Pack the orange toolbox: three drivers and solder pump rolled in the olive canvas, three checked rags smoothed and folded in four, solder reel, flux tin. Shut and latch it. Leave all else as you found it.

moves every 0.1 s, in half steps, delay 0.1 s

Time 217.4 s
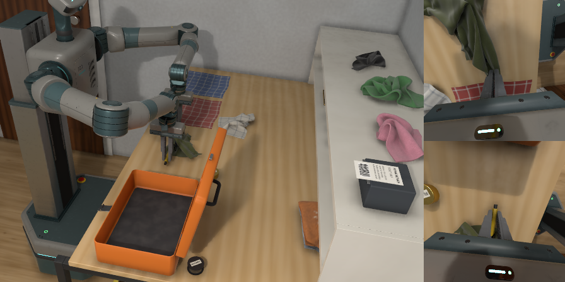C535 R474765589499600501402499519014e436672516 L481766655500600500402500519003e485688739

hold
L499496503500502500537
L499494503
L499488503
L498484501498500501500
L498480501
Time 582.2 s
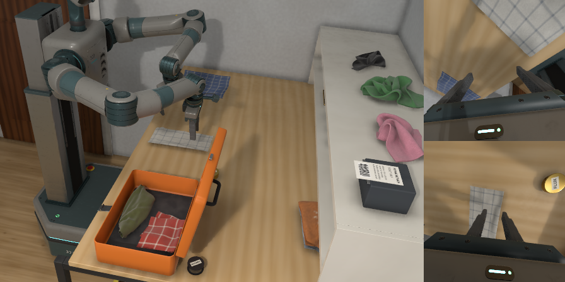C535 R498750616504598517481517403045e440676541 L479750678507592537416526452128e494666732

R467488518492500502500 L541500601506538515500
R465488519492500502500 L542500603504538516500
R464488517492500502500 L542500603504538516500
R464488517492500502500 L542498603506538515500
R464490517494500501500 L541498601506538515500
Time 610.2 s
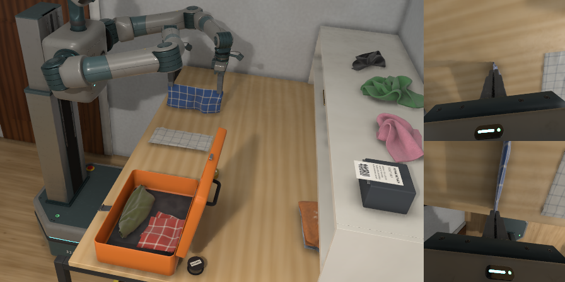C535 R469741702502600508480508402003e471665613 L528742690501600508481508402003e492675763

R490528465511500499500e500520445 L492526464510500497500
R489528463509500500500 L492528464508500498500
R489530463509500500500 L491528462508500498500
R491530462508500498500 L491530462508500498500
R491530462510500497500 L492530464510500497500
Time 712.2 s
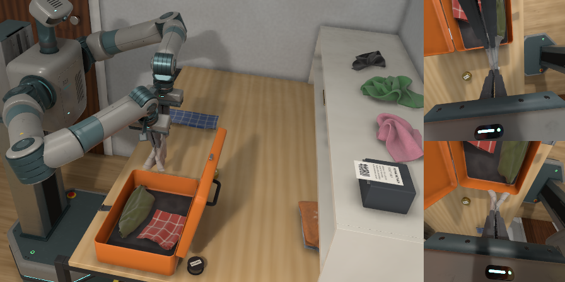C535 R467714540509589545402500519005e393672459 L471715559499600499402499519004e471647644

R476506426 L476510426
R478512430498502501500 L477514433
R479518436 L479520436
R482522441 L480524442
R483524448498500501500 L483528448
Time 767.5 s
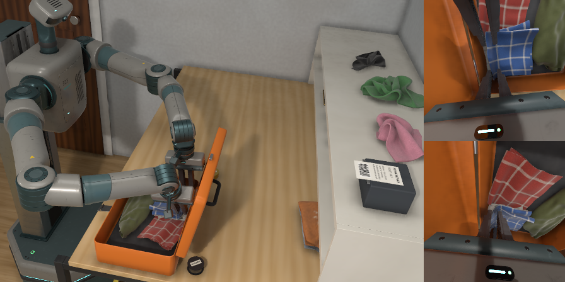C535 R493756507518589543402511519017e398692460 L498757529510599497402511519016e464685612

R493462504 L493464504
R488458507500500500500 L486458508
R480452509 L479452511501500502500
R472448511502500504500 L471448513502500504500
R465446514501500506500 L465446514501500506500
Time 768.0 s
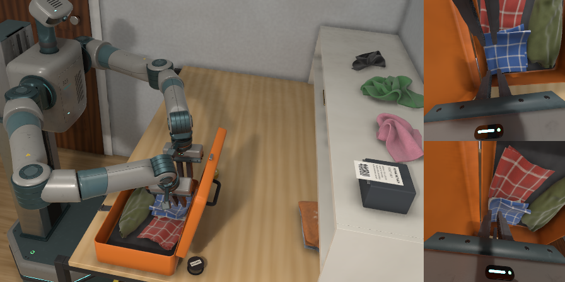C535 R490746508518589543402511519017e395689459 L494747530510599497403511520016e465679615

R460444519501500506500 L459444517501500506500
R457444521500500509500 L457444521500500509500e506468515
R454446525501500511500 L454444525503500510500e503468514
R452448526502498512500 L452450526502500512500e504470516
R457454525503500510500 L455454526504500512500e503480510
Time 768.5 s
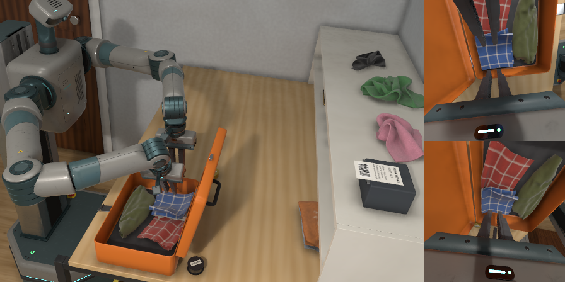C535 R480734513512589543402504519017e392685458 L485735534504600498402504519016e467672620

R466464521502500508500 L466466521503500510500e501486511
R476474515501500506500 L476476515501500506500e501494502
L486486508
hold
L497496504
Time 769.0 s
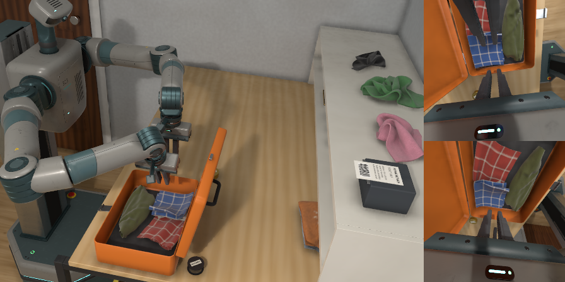C535 R477731515509589544402500520017e391683457 L481731536500600498402500520016e468670622

hold
hold
hold
L503500510500500500540
L511500521500500500540
L524504541502500499540
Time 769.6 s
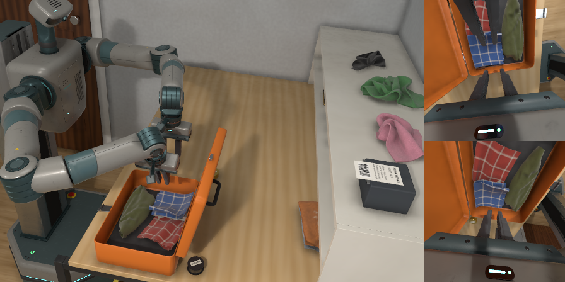C535 R477731515509589544402500520017e391683457 L482732538500600498402500519059e469670623

L536506558503500501519
L548510572
L555514577
L561524576e529516559
L565534570
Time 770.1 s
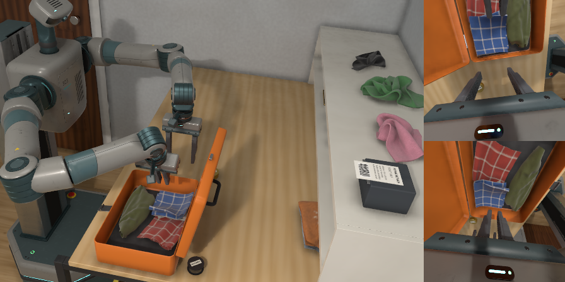C535 R477731515509589544402500520017e391683457 L492735551500600499402500520076e475672635

L570542562502500499500
L572546559
L573550556
L571550557
L568550554
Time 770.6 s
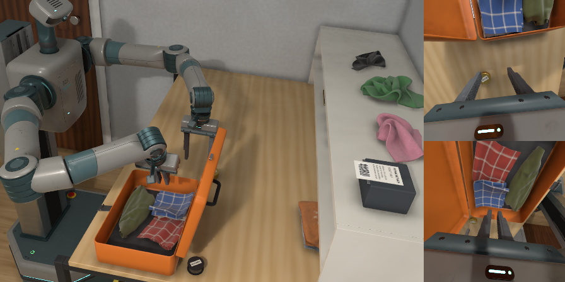C535 R477731515509589544402500520017e391683457 L508745564500600500402500520076e479679644

L563550550
L550550539
L537550530e503528505
L521546518
L511540512
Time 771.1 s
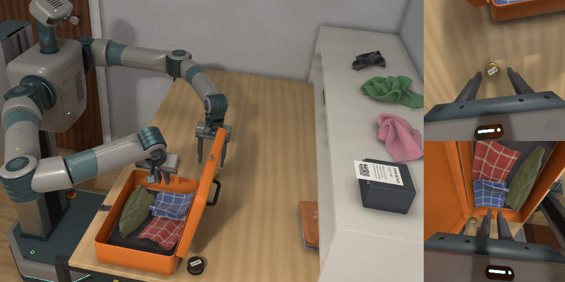C535 R477731515509589544402500519017e391683457 L519756572500600500402499520076e481685648

L506530506
L503520505
hold
hold
hold
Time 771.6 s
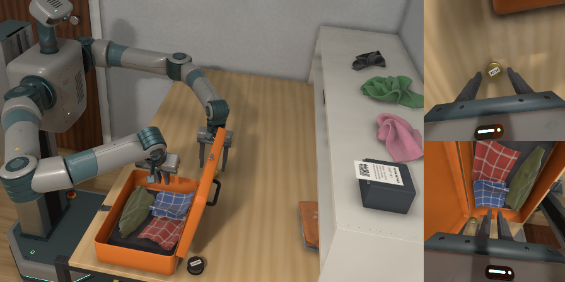C535 R477731515509589544402500520017e391683457 L520761572500600500402500520076e481688648

L498502501
L498506501
L498516501
L498524501
L496530502
L497530504
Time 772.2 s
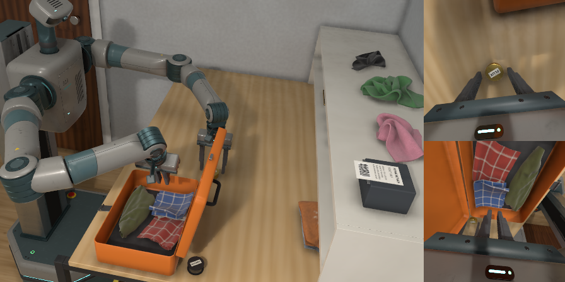C535 R477731515509589544402500520017e391683457 L520766572500600500402500520076e481690648

L499522503
L499516503
hold
hold
hold
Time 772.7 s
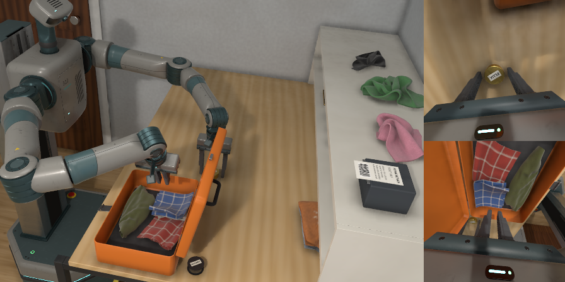C535 R477731515509589544402500519017e391683457 L520769572500600500402500520076e481693648

hold
L499498503500498500495
hold
L498498501500500500495
hold
L496496502497500499495
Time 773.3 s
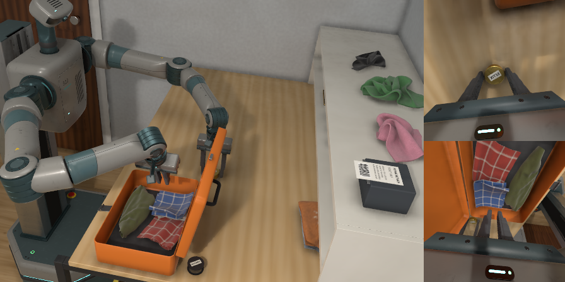C535 R477731515509589544402500520017e391683457 L520769572500600500402500519060e481693647

hold
L499498503500500500495
L499498503
L498498501500500500495
hold
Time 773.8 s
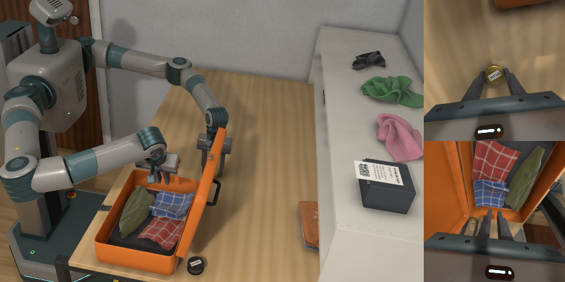C535 R477731515509589544402500519017e391683457 L520769572500600500402500519055e481693648

L497498504499500498495
L497498504500500500500
L497498504500500500504
hold
L498498501
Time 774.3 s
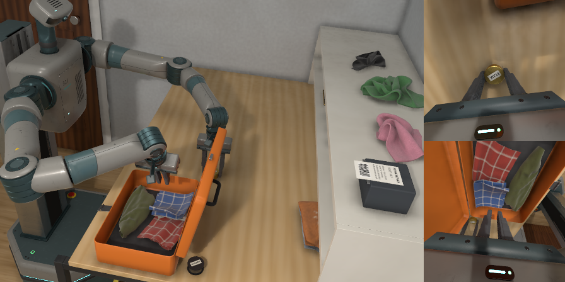C535 R477731515509589544402500520017e391683457 L520769572500600500402500519054e481693648

hold
L498496501
L497490504
L497480504
L497468506
L493456508e502472504
L487448514
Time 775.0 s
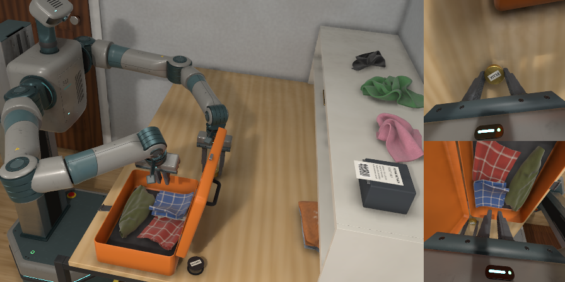C535 R477731515509589544402500519017e391683457 L520765573500600500402500519054e481690649

L478442523
L466440534
L455438542500502500500
L449438548
L444438553
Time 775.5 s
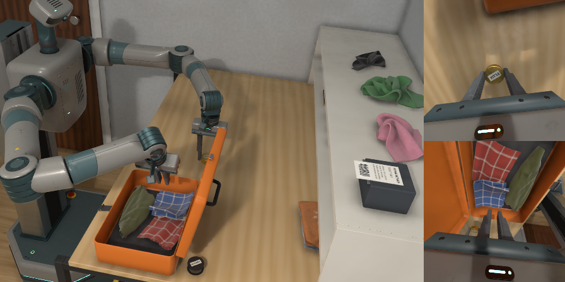C535 R477731515509589544402500519017e391683457 L512751580501600500402501520054e483682660

L444438553e503458560
L442438552e501460556
L442440552e499466557
L438448554e498472556
L435458556e497476554
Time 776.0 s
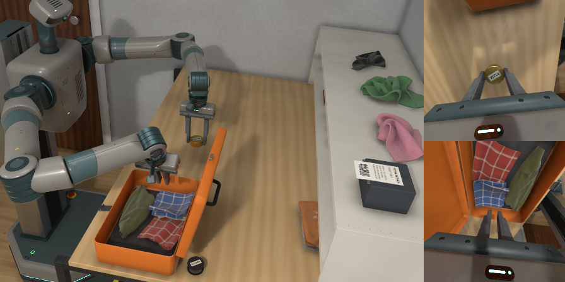C535 R477731515509589544402500520017e391683457 L500739590501600499402501520054e483673674

L428468557e495480559
L423472555e495486555
L425478554e494486548
L427480550
L441484543
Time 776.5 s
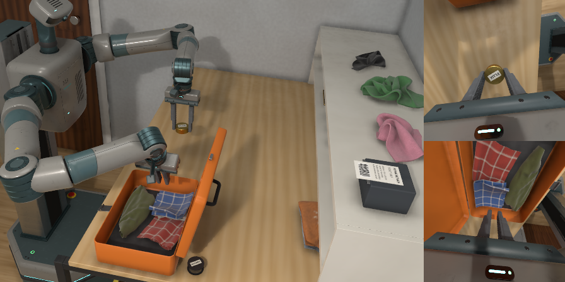C535 R477731515509589544402500520017e391683457 L484733603501600499402501520054e482669687

L456488533
L473494521
hold
hold
hold
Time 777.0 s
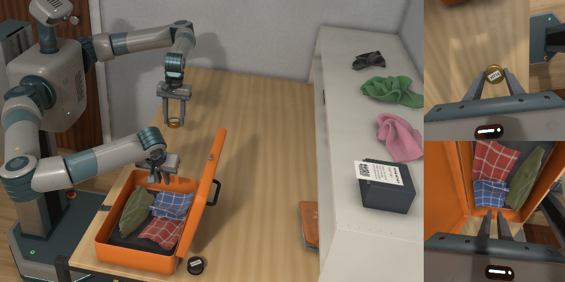C535 R477731515509589544402500520017e391683457 L479733606500600500402500520054e481668691

hold
B500498500
B499491501
B499481503
B499470505
B498461506
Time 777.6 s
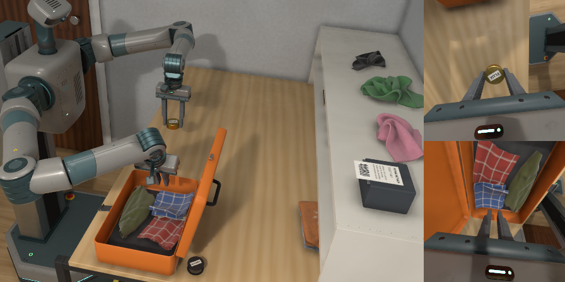C535 R476730510509590544402500519017e391683451 L478732601500600499402500519054e479668685

B497452507
B497445508
B497439509
B497435509
B497432510
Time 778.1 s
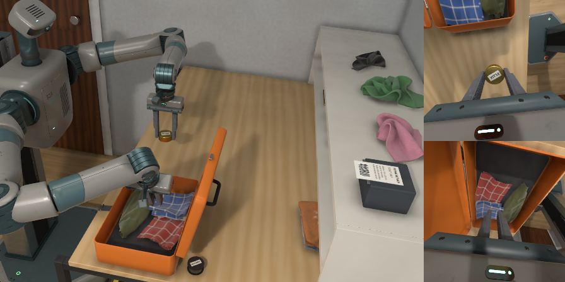C535 R472731481507589544401500515017e389683423 L471732572500600500401500516054e470668660

B497430510
B496430510
B496432510
B497435510
B497439509
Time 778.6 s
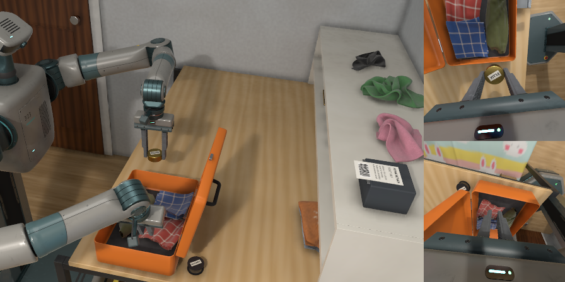C535 R469731453506589545401500512017e388683390 L465732544500600500401500512054e461668629

L499498503 B497445508
B498453507
B499462506
B499471504
B499481503
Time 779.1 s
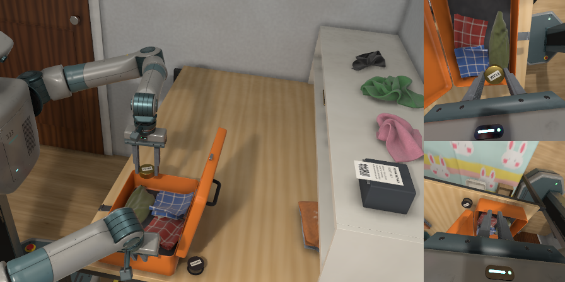C535 R468731433504589545400500510017e388683368 L461732523500600500400500510054e455668610

B499491501
hold
hold
hold
hold
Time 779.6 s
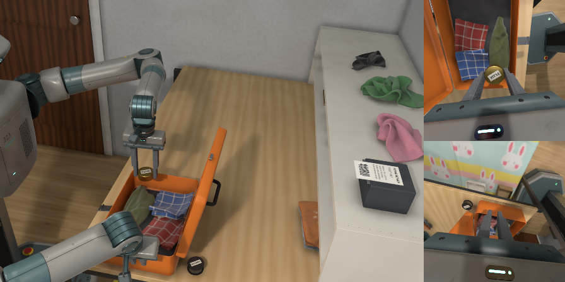C535 R468730432504589545400500510017e388683366 L461732523500600500400500510054e454668608

hold
hold
hold
R505502502503498501540 L499498510
R516506500506496499540 L501498518500502500500
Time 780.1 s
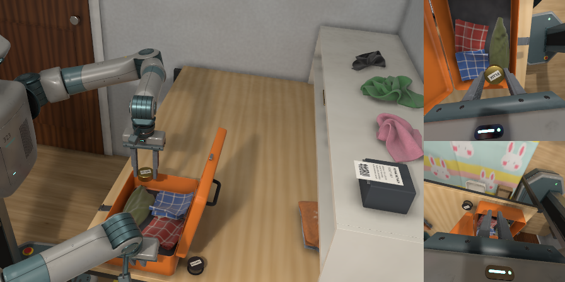C535 R468731432504589546400500509046e388683366 L461732523500600500400500510054e454668607

R535516497513492500537 L504498532500504500500
R552524495521488500500 L506498549500508500500
R567534494527484499500 L508498562500508500500
R574538494531484499500 L510498569500508500500
R578538497531484499500 L509498572501508502500
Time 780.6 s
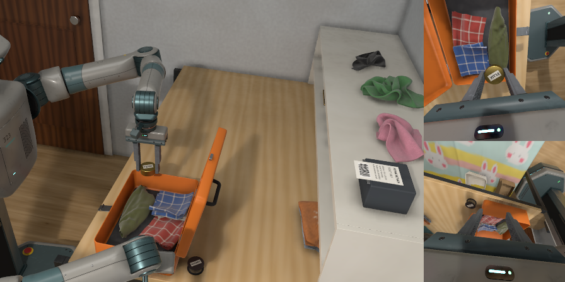C535 R479737430499581559400499500068e397689371 L463732533500600500401501514054e452669617

R575538500530486500500 L509498572501508502500
R574536510524488498500 L508498570500508500500
R570536521520490499500 L510498569e474504557
R567534532515494499500 L511498567
R564532538513496500500 L510496565
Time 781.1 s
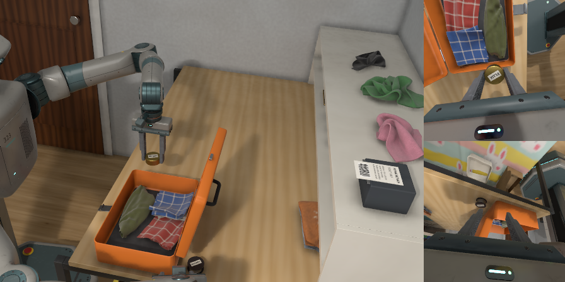C535 R497746433492567574401500490068e415698385 L466732549500600500402500519054e446671631

R558532541512498501500 L509498563
R554532541510498501500 L509498559
R542530544507498501500 L507498551
R528528544504498500500 L507498542
R512526543 L504498532
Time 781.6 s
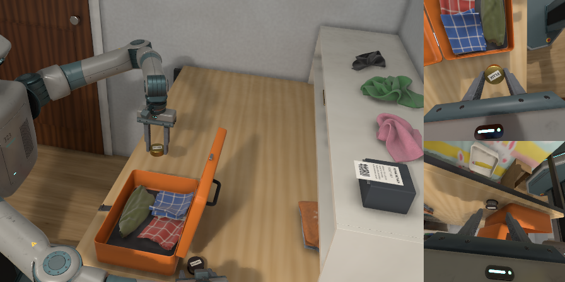C535 R507752441490562578401499488068e429703402 L468732559500600500402500519054e441673640

R500524543 L503498526
R495522541 L501498520
R493520538 L502498517
R493514529 L500498513
R494508519 L501498511
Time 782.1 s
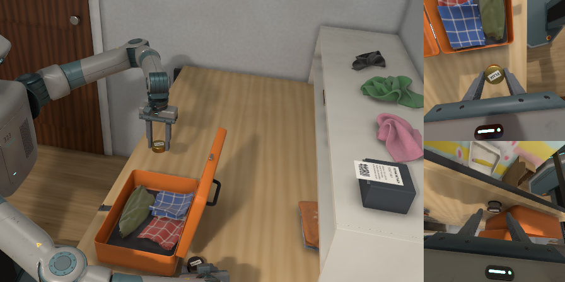C535 R507758450490562578401500488068e428707402 L468732564500600500402500519054e439673643

hold
R497500506
hold
hold
hold
hold
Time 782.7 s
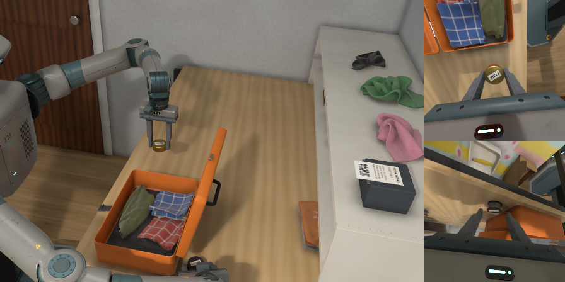C535 R507758451490562578401500488068e428707402 L469732564500600500402500519054e438673644

hold
R497498499 L497498499
hold
hold
R496496500 L497498499
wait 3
R496500502
R497500504
R497502506
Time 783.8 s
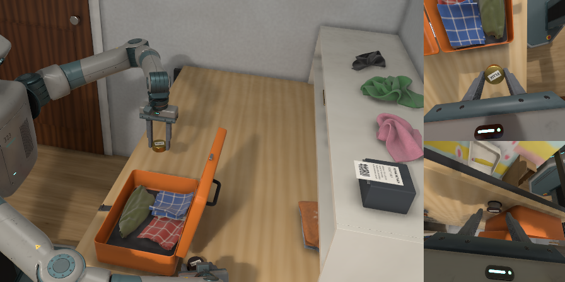C535 R507758451490562578401500488068e428707401 L469732564500600500402500519054e439673644

R496504509
R495506512
R495506512502500499500e504502507
R496506514
R497506511
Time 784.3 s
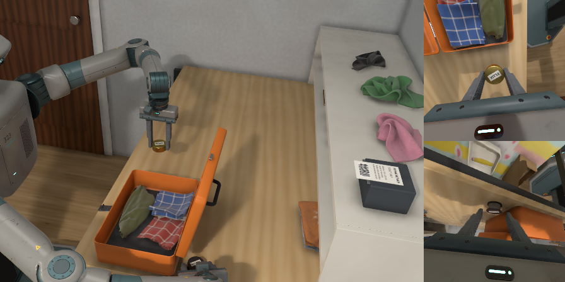C535 R506760453490562578401500488068e428708401 L469732564500600500402500519054e439673644

R495506512
R495506512
R496506514
R498506513
R498506513
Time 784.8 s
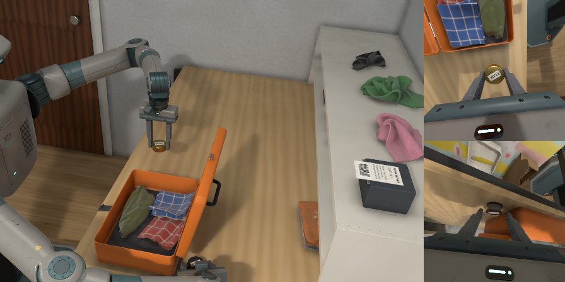C535 R506762455490561578401500488068e427709401 L469732564500600500402500519054e439673644

R497506511
R495506512
R495506512
R495506512
R497508511
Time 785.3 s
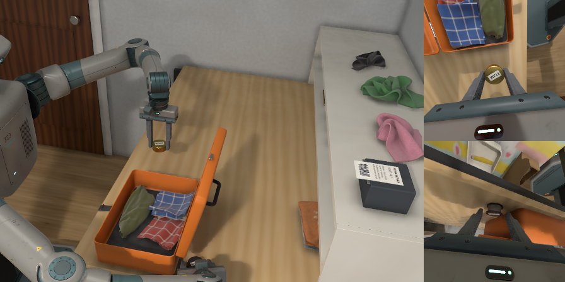C535 R506764458490561578401500488068e427710402 L469732564500600500402500519054e439673644

R495508512
R495508512
R495506512
R497506511
R497504511
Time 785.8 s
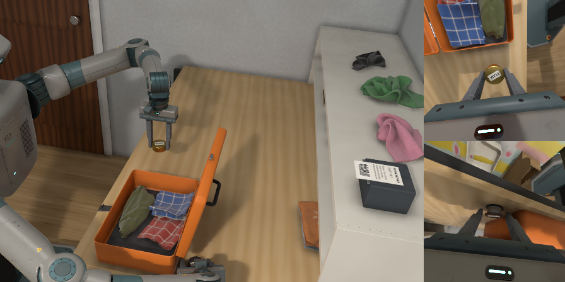C535 R505766460490561578401500488068e427711402 L469732564500600500402500519054e439673644

R497504511
R498502508
hold
hold
hold
